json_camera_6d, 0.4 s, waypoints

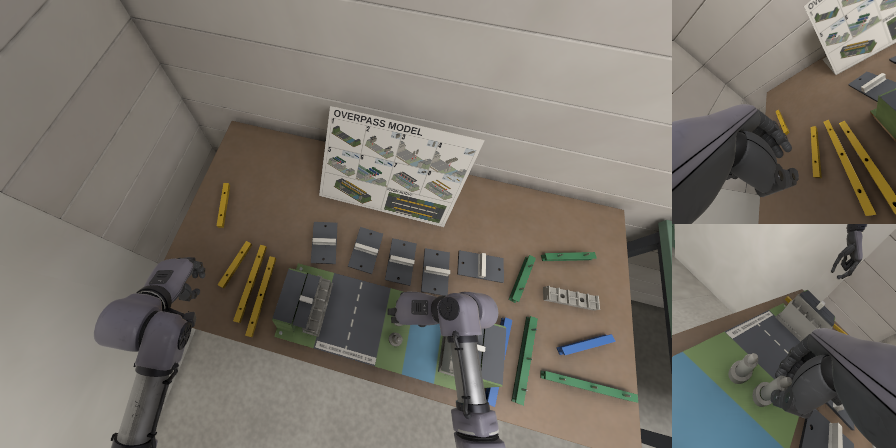R 181 252 823, -2 34 94, -100 -9 1, 14, tips 15 31 124, 22 61 125, 5 59 125, -12 42 56, -28 40 51. L -329 140 728, 0 36 93, 0 93 -36, 24, tips 15 -27 124, 22 -66 125, 5 -66 125, -11 -40 66, -27 -38 59. Base. Head 0 69. Camera 935, 0 -36 -93
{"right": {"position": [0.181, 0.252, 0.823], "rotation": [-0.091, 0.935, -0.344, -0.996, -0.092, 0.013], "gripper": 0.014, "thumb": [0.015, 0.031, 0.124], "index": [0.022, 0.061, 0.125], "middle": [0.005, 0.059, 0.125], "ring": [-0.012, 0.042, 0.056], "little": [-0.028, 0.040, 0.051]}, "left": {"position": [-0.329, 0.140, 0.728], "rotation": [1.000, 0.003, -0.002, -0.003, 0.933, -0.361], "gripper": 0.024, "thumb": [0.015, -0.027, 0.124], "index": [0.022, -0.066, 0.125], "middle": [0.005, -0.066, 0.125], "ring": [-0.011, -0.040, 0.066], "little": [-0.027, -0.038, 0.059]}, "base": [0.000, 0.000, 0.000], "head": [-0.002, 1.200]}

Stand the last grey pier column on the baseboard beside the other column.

{"right": {"position": [0.180, 0.256, 0.835], "rotation": [-0.092, 0.935, -0.342, -0.996, -0.093, 0.012], "gripper": 0.000, "thumb": [0.016, 0.045, 0.120], "index": [0.021, 0.055, 0.123], "middle": [0.005, 0.051, 0.122], "ring": [-0.012, 0.042, 0.056], "little": [-0.027, 0.040, 0.051]}, "left": {"position": [-0.329, 0.139, 0.728], "rotation": [1.000, 0.004, -0.003, -0.005, 0.933, -0.360], "gripper": 0.024, "thumb": [0.015, -0.027, 0.124], "index": [0.022, -0.067, 0.125], "middle": [0.005, -0.066, 0.125], "ring": [-0.012, -0.040, 0.065], "little": [-0.027, -0.038, 0.059]}, "base": [0.000, 0.000, 0.000], "head": [-0.004, 1.200]}
